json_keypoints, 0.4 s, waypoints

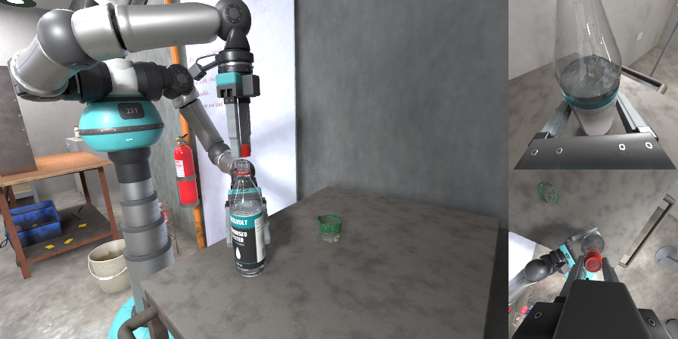R 477 61 1024, 0 -1 -100, 37 -93 1, 33. L 493 48 839, 70 -59 -40, -64 -76 0, 65. Camera 842 -251 1100, -71 66 -24, 70 72 -7
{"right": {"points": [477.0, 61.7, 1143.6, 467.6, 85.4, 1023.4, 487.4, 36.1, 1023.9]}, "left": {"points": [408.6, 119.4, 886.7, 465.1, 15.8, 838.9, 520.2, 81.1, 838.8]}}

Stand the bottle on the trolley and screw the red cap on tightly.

{"right": {"points": [474.9, 62.6, 1140.8, 471.7, 71.0, 1020.7, 479.2, 52.3, 1020.9]}, "left": {"points": [408.3, 118.8, 888.5, 466.0, 17.2, 839.4, 518.6, 79.9, 839.5]}}
